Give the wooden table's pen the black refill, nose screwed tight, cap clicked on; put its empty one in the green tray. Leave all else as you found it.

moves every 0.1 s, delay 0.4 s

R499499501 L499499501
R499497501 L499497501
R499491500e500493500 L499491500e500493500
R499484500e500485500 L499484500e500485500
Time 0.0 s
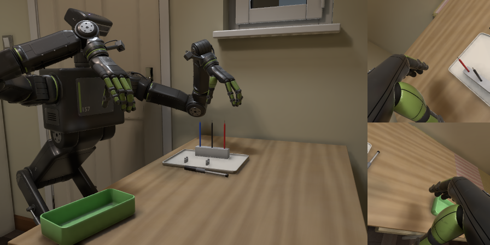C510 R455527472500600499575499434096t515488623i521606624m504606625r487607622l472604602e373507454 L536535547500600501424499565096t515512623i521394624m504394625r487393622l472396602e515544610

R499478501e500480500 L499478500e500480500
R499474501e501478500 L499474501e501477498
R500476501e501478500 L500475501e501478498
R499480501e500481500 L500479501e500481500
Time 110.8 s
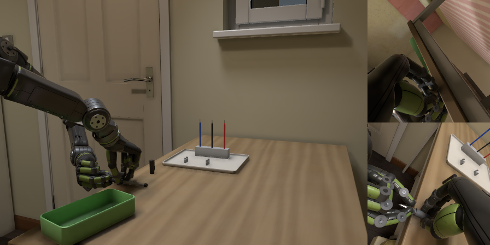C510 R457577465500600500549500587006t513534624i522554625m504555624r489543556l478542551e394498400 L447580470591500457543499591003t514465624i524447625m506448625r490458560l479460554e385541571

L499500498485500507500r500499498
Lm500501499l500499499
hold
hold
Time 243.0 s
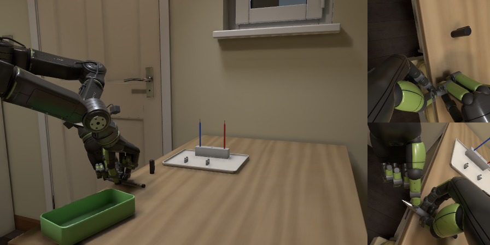C510 R456577465500600500543500590006t516536624i524557624m507556625r490543556l478542551e394499399 L449579472535543417470421447000t516458624i517448625m506457571r490460564l479461557e413507563

L498503496
L497503495
L497504494
hold
L497503495
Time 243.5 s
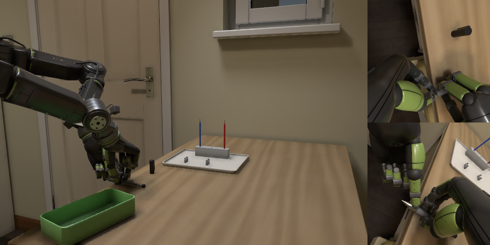C510 R456577465500600500543500590006t516536624i524557624m507557625r490543556l478542551e394499399 L449579472535543417470421447000t517458624i517449624m507457571r490459563l479461557e413507563

hold
hold
L497503494505501498500t499493498i501506498m500500499r500500499
L496503492510501495500t498492497i501507498l500500499
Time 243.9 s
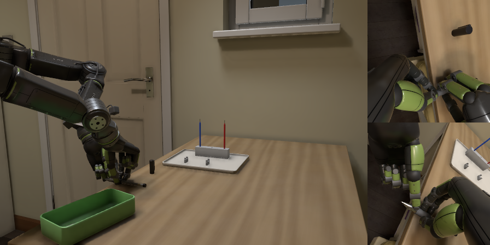C510 R456577465500600500543500590006t515536624i524557624m507557625r490543556l478542551e394499399 L449579472535543417470421447000t518458624i517450624m507457571r490459563l479461557e413508562

L496503492512500494500t498490496i501508497
L497503492512500495500
L497503493512501495500t498488496i501510496m500500499r500499499
L497504493512501494500t498487495i502511495l500499499
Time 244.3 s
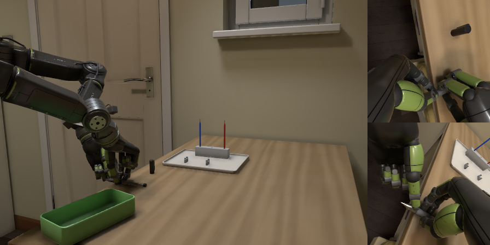C510 R456577465500600500543500590006t515536624i524556624m507557625r490543556l478542551e394499399 L449579472536546419468424443000t518458624i517450624m507457570r490459563l479461557e414508561

L497504493512500494500t498486495i502512495m500500498r500500498
L497505494512500495500t498485494i502513494
L498505494512501495500t499484493i503514493r500500499l500500499
L498506494512501495500t499483493i503515493
